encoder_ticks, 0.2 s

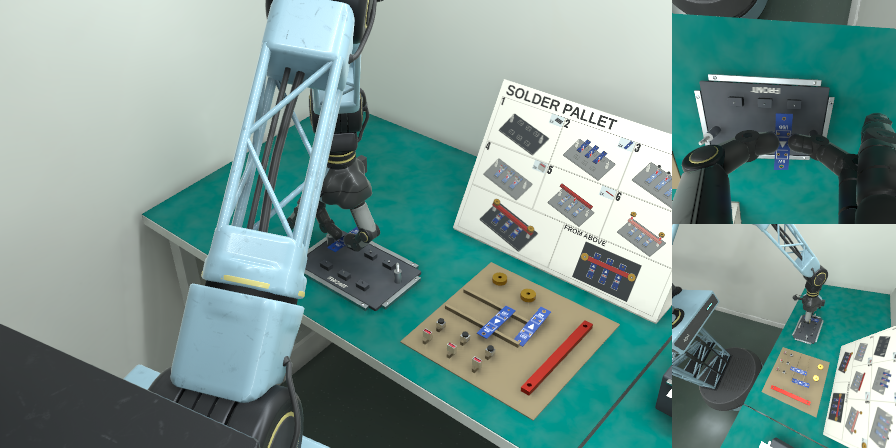R joints -10 46 15 98 -16 38 -44, 709 252 56, -1 1 -100, 22 98 1, 10, tips 0 -18 158, 30 111 168, 0 15 160, -30 111 167. Torso joints 497. Camera -319 -404 1022, 67 43 -61, 50 -86 -6
1931,2573,2215,3161,1870,2481,1544,10,0,-18,158,30,111,168,0,15,160,-30,111,167,497

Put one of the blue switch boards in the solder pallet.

1914,2597,2208,3150,1867,2463,1562,0,0,-16,157,30,117,163,0,12,159,-30,110,168,497
